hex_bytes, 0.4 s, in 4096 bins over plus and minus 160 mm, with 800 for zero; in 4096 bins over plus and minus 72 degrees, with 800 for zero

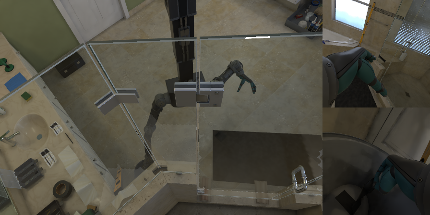R -511 2463 534, -10 97 -22, -55 -24 -80, 0, tips 18 40 108, 19 51 108, 7 45 63, -10 43 55. L 455 1615 973, -17 56 -81, -94 16 30, 96, tips 15 12 123, 21 -106 124, 4 -106 125, -13 -107 122. Base. Camera 2668, -12 87 47, 99 14 0

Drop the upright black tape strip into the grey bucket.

800800800800800800FFF800800800800800800800800800800800800800800800800800800000800800800800800800800800800800800800800800800
